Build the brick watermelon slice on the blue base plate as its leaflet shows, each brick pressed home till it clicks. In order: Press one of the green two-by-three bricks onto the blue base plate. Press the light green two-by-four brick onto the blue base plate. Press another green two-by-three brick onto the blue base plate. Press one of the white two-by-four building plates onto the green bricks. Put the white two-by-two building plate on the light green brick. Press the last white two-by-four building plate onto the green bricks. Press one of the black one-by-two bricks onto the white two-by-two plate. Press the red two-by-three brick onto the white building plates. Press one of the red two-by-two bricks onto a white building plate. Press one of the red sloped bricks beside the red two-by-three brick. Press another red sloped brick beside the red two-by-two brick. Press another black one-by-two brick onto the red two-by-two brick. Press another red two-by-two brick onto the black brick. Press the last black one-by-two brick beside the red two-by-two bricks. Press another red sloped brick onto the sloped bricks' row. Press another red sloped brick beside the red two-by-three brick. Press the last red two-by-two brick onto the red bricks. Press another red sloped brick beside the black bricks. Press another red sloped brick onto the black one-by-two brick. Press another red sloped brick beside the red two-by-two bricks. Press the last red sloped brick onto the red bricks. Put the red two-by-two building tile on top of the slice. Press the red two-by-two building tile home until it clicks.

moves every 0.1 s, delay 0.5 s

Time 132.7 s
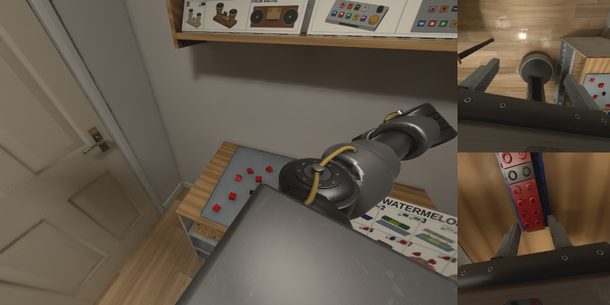C541 R648665374500600500531500595046e617554334 L365557270500600500558500582110e401491217 E446541

R470494507500494500500
R453499512500492500500
R441500516500490501500
R434500517500488501500
R432500517500488500500
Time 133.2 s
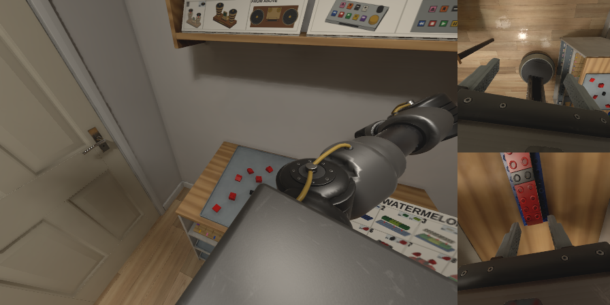C541 R644656375500600500529500596046e617546332 L365557270500600500558500582110e401491217 E446541

R430500517500488500500
R432500517500488500500e485507523
R431502518500487500500e483513525
R430505518500487501500
R431508518499487501500
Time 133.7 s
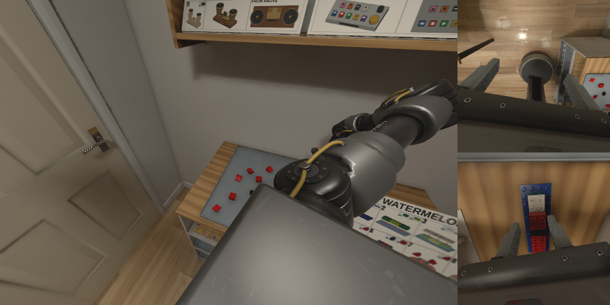C541 R613656383500600500510500599046e613541338 L365557270500600500558500582110e401491217 E446541

R432510517499488500500
R430511517500488500500
R431511517501488500500
R438509516500489500500
R444508514500490500500
